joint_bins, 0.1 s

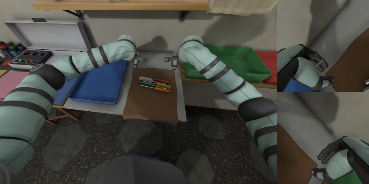R joints 73 34 -40 85 65 -101 80, 667 -108 51, 0 0 -100, 100 0 0, 20, tips 13 23 104, 18 56 105, 4 56 105. L joints 83 45 -60 89 72 -88 88, 658 106 51, 1 0 -100, -100 2 -1, 20, tips 13 -23 104, 17 -56 105, 3 -56 105. Torso joints 141. Base. Head 9 41. Camera 214 13 455, 54 11 -83, 14 -99 -4

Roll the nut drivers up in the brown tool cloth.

128 127 128 126 126 130 127 64 128 128 128 128 128 128 128 128 128 128 127 128 123 129 128 127 64 128 128 128 128 128 128 128 128 128 128 128 128 128 128 128
